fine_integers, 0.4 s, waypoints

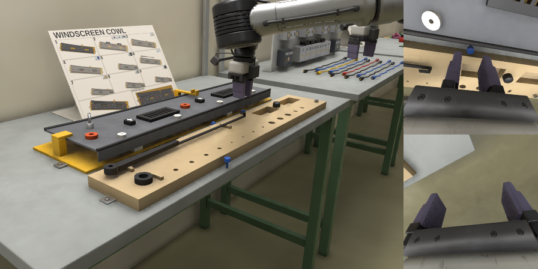R 430 -241 153, 0 0 -100, 0 -100 0, 94. L 514 268 56, 1 0 -100, 25 -97 0, 30. Base. Camera -349 1081 344, 75 -57 -34, -60 -80 2
43010,-24131,15280,31397,22,20,9400,51409,26758,5592,31147,4032,123,2968,0,0,0

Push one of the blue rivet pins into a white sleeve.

43019,-24130,15280,31395,24,21,9400,51387,26650,553,31156,4038,-84,2969,0,6,0
